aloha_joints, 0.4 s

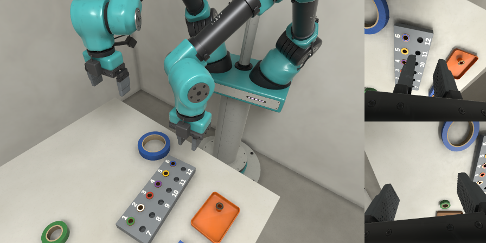R joints -11 31 95 -23 60 24, 637 -234 245, 0 0 -100, 0 100 0, 94. L joints -24 46 92 -23 53 39, 651 34 156, 0 0 -100, 2 100 0, 31. Camera 1031 216 632, -64 -34 -69, -47 88 0
[-0.420, 0.799, 1.613, -0.402, 0.918, 0.679, 0.33, -0.192, 0.540, 1.657, -0.399, 1.051, 0.411, 1.00]

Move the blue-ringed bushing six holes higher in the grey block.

[-0.437, 0.948, 1.575, -0.437, 0.822, 0.746, 0.33, -0.192, 0.540, 1.657, -0.398, 1.051, 0.411, 1.00]
